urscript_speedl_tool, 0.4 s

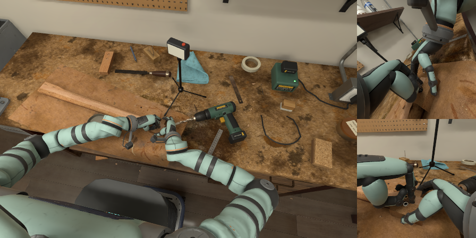R -107 726 332, -64 71 30, 42 -1 91, 67, tips 13 0 105, 18 79 106, 2 79 105. L -115 708 325, 34 94 9, -79 34 -51, 0, tips 18 -37 67, 14 -41 105, 5 -37 63. Base. Camera 750, -3 89 45, 100 4 0

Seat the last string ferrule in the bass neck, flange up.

speedl(in_tool([0.000, 0.000, 0.000, 0.00, 0.00, 0.00]), a=5) # right
rq_move(91) # right
set_thumb([-0.002, -0.002, 0.000]) # right
set_index([0.000, 0.000, 0.000]) # right
set_middle([0.000, 0.000, 0.000]) # right
speedl(in_tool([0.000, 0.001, 0.003, 0.00, 0.00, 0.00]), a=5) # left
rq_move(255) # left
set_thumb([0.000, 0.000, 0.000]) # left
set_index([0.001, 0.003, -0.001]) # left
set_middle([0.000, 0.000, 0.000]) # left
set_base([0.000, 0.000, 0.000])
